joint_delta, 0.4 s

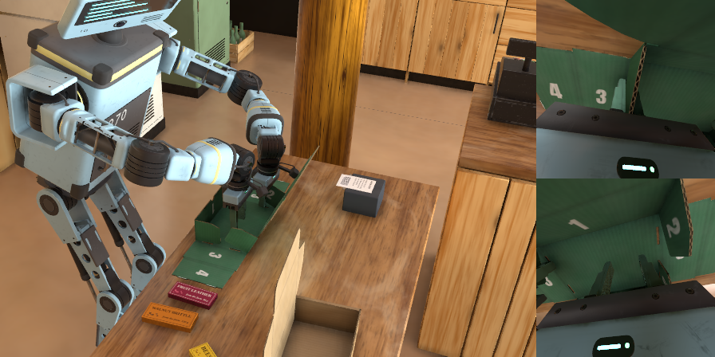R joints 102 16 -106 85 85 -71 70, 488 -48 58, 1 0 -100, 1 -100 0, 45. L joints 84 25 -85 81 73 -84 54, 497 127 16, -8 0 -100, -4 -100 1, 3. Torso joints 470. Base. Camera 1094 -1428 1148, -30 79 -53, 93 37 4

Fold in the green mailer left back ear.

R546556529539536457444470 L496489494477502499485501 T499 B500500500
